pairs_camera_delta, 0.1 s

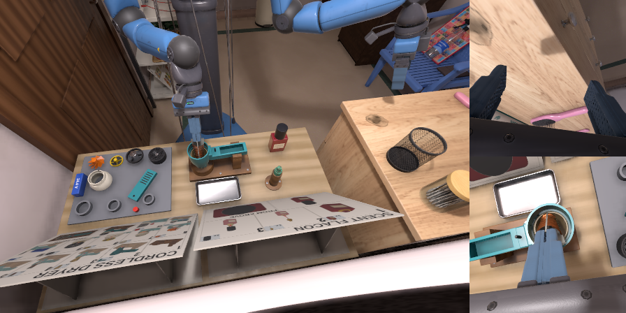R -113 -60 622, 5 85 52, -99 9 -5, 1. L 509 -249 638, 37 64 68, 53 -74 41, 94. Base. Camera 1461, 1 -51 -86

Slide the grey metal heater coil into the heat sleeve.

R: position x=+0 y=+10 z=+3 rotation rx=-0.7 ry=+0.2 rz=-0.1 grip=-1 | L: position x=+0 y=-1 z=+0
